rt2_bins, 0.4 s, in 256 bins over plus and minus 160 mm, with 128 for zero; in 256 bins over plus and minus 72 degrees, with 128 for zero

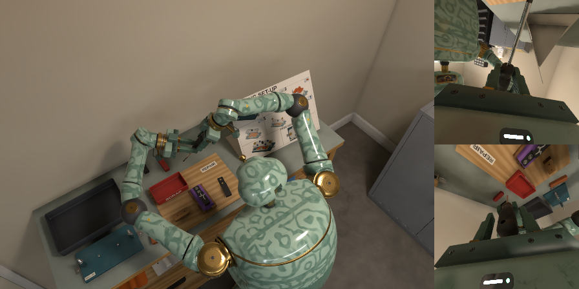R 511 33 248, 30 46 -83, -81 58 2, 55. L 523 55 218, -52 -79 -32, 84 -55 0, 26. Base. Camera -222 366 1269, 53 -29 -79, -55 -83 -6

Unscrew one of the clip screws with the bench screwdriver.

0 129 129 127 128 128 128 128 128 128 128 128 128 128 255 128 128 128
